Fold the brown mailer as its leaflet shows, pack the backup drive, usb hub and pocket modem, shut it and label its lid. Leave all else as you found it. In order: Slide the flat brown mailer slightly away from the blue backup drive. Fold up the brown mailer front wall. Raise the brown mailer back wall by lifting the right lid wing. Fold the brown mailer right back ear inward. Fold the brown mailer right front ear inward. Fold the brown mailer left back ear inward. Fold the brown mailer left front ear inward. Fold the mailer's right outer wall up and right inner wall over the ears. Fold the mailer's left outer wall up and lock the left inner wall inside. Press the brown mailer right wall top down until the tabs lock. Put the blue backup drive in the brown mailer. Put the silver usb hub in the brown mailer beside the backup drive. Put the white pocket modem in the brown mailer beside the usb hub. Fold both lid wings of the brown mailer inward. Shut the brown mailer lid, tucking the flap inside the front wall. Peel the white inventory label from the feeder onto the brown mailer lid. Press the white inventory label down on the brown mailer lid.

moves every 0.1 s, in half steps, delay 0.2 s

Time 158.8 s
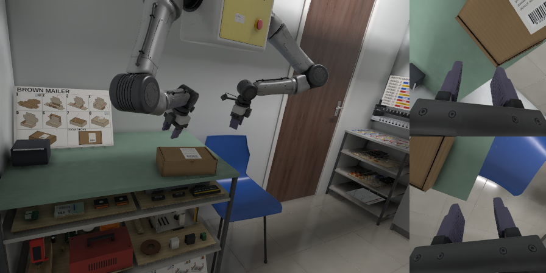C518 R547576530492597525544481588047e627509539 L474584496470593522575538445047e459531410

hold
hold
hold
hold
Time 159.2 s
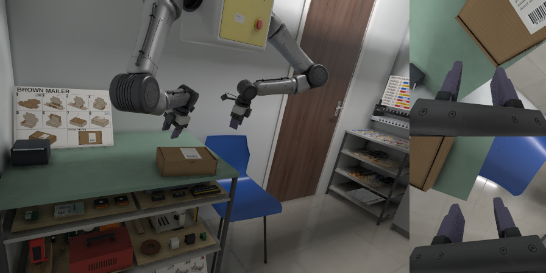C518 R547576530492597525544481588047e627509539 L474584496470593522575538445047e459531410

done
